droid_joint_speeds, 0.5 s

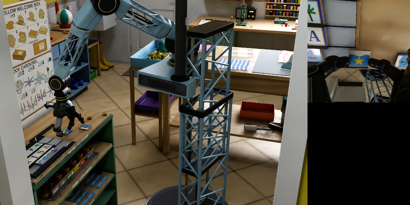R joints -73 54 -24 108 40 28 94, 429 499 61, 1 -3 -100, 29 -96 3, 41, tips 0 -33 158, 30 117 163, 0 32 161, -30 116 163. Torso joints 688. Base. Camera -979 1642 978, 55 -74 -40, -80 -59 -1

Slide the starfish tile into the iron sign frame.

[-0.11, 0.04, -0.02, -0.08, -0.01, 0.05, 0.13, 0.83, 0.000, 0.000, 0.000, 0.000, 0.000, 0.000, 0.000, 0.000, 0.000, 0.000, 0.000, 0.000, 0.000, 0.000, 0.000, 0.000]
